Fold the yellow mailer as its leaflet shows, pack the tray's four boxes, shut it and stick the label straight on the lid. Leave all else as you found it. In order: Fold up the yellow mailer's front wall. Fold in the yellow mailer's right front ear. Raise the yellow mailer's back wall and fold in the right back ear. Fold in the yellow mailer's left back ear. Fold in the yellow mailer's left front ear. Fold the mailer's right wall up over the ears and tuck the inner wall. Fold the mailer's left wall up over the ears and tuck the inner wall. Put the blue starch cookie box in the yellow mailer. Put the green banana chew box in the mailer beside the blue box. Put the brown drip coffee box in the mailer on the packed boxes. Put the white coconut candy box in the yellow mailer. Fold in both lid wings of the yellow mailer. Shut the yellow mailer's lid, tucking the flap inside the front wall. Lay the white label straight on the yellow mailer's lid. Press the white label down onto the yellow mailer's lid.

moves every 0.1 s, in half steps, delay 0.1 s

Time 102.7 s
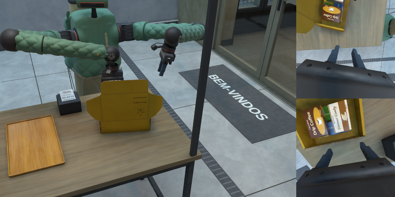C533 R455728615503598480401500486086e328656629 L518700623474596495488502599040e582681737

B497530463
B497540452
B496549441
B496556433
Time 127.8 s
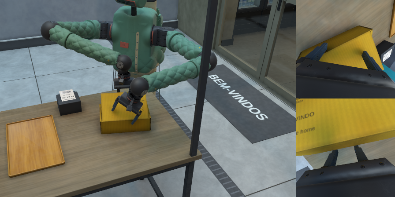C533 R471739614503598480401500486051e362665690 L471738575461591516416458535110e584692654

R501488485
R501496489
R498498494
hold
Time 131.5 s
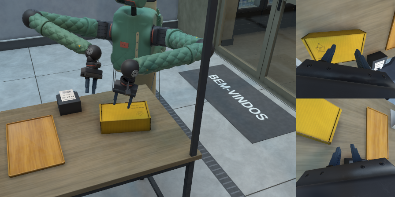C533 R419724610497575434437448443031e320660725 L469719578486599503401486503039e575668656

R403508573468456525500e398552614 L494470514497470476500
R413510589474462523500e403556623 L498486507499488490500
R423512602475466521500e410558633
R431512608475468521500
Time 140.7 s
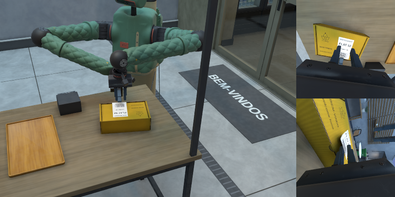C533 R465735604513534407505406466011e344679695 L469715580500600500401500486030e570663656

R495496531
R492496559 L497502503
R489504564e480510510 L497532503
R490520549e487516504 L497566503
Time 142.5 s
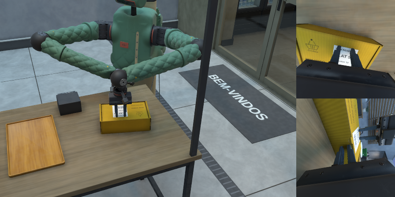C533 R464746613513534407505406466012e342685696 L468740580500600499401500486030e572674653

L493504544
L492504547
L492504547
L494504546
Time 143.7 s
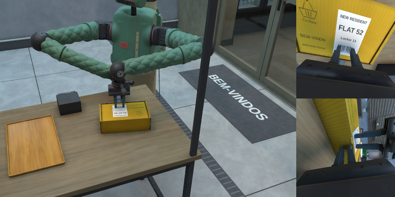C533 R463746613513534407505406466011e341686696 L465741603500600499401500486030e579673656

L499502504
hold
R497494511500500500540 L501488504503500501530
R494484533500500500540 L501462504e491492499
R484470549504500499540 L511434509500500500500e500478506
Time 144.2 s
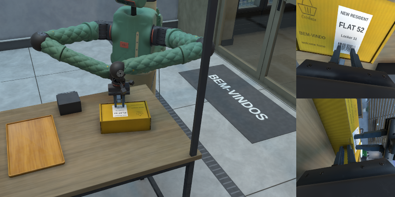C533 R463746614513534407505406466026e340685697 L465740603500600500401500486030e580672656

R468458552508500499524 L525418519e517474514
R446452542515500501500 L548420531e538478521
R430444531522500503500 L563424539e553480529
R419440522527500504500 L575428543e561482535
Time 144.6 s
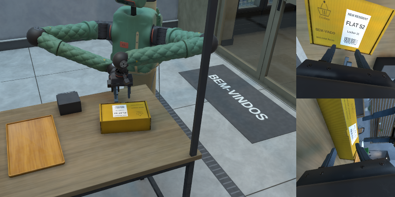C533 R455737624513542410506409459060e330674707 L472724607500600499401500486060e589666662

R418438520527500504500 L575428543
R414436521528500504500e449434583 L575426545
R414436521528500504500e455438583 L574428548
R434448517522500503500 L558442538
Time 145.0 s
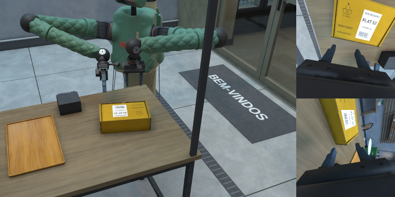C533 R438725628512559420508419442060e319660725 L488710617500600499401500486060e604662672

R468474510 L529470520
hold
hold
hold
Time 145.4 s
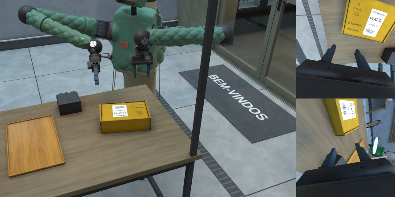C533 R431720629511564424509423436060e317657730 L493705620500600500401500486060e607662674

hold
hold
R499494504 L500494506
R499496504 L499494504
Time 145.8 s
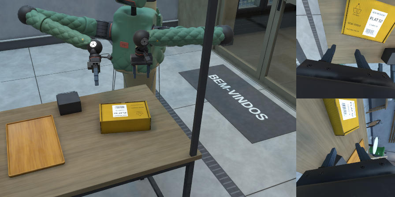C533 R431720629511564424510423436060e317657730 L493705620500600500401500486060e607661674

hold
R499498503
hold
hold
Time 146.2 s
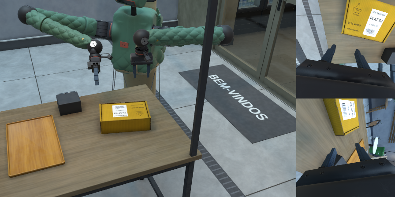C533 R431720629511564424510423436060e317657730 L493704620500600500401500486060e607661675

hold
hold
hold
hold
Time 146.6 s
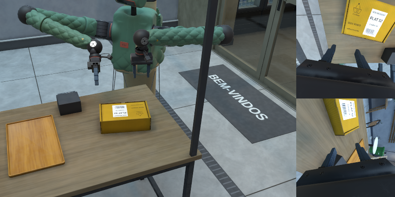C533 R431720629511564424510423436060e317657730 L493704620500600500401500486060e607661675

hold
hold
hold
hold
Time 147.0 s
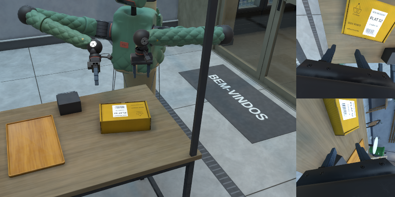C533 R431720629511564424510423436060e317657730 L493704620500600500401500486060e607661675

done
